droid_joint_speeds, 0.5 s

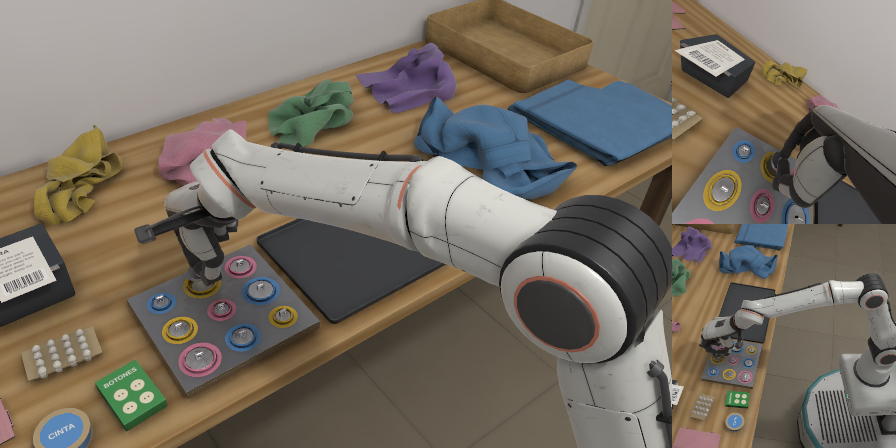R joints -1 21 89 -29 42 19, 755 -12 827, 0 0 -100, 95 -30 0, 0, tips 25 55 155, 27 77 157, 9 63 91, -14 60 82, -31 58 74. Torso joints 284. Camera 138 383 1529, 50 -57 -65, -74 -67 2

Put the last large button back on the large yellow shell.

[0.00, 0.03, 0.05, -0.01, -0.09, 0.07, 1.00, 0.000, 0.000, 0.000, 0.000, 0.000, 0.000, 0.000, 0.000, 0.000, 0.000, 0.000, 0.000, 0.000, 0.000, 0.000, 0.000]
